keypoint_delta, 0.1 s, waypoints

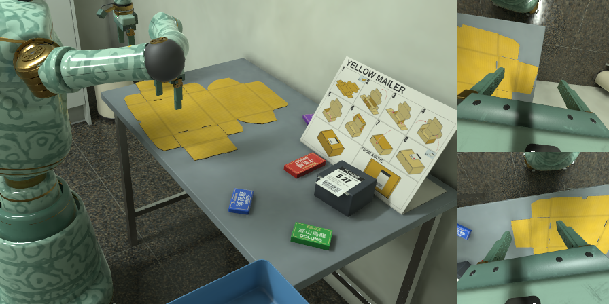R -155 685 1279, 0 100 1, -61 -1 79, 92. L -346 692 1683, 0 100 0, -46 0 89, 110. Base. Camera 864, 2 56 83, 100 -3 0

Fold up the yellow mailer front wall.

R484518526531500538470501464 L560516455501500499501499499 B500500500
